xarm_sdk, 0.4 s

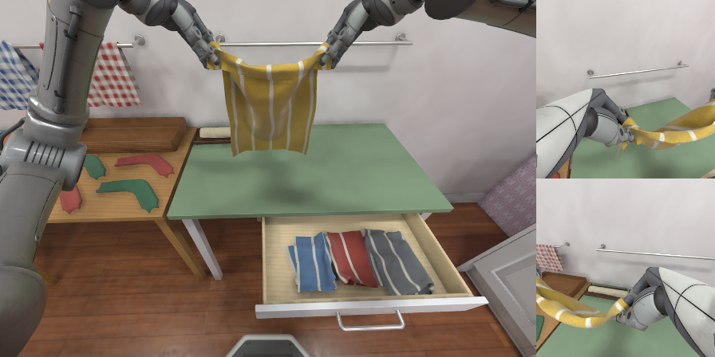R 640 -127 1294, 1 57 -82, 100 -2 0, 0, tips 17 41 135, 24 53 135, 8 54 137, -11 51 132. L 645 121 1293, -1 -57 -82, -100 2 0, 0, tips 17 -44 136, 26 -57 136, 7 -56 137, -11 -52 132. Base. Head 0 46. Camera 135 0 1427, 70 0 -72, 0 -100 0
right.set_servo_cartesian([640.5, -126.7, 1293.7, 179.8, -35.0, 89.2])
right.set_gripper_position(0)
right.move_thumb(16.8, 40.5, 135.1)
right.move_index(24.2, 52.7, 135.2)
right.move_middle(7.6, 53.7, 136.8)
right.move_ring(-11.4, 51.2, 131.5)
left.set_servo_cartesian([644.6, 120.8, 1292.5, -179.7, -34.8, -91.3])
left.set_gripper_position(0)
left.move_thumb(17.4, -44.4, 135.6)
left.move_index(26.1, -56.6, 136.1)
left.move_middle(7.3, -55.5, 137.5)
left.move_ring(-11.2, -51.7, 131.7)
base.move(0.0, 0.0, 0.0)
head.move(0.0, 45.8)

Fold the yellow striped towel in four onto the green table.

right.set_servo_cartesian([641.8, -126.6, 1292.9, 180.0, -35.0, 89.2])
right.move_thumb(19.6, 63.6, 126.4)
right.move_index(21.6, 41.2, 130.4)
right.move_middle(6.1, 44.9, 132.6)
left.set_servo_cartesian([645.9, 120.8, 1291.7, -179.9, -34.8, -91.2])
left.move_thumb(19.9, -69.6, 126.1)
left.move_index(22.2, -42.9, 130.4)
left.move_middle(6.0, -45.3, 132.2)
base.move(0.2, 0.0, 0.0)
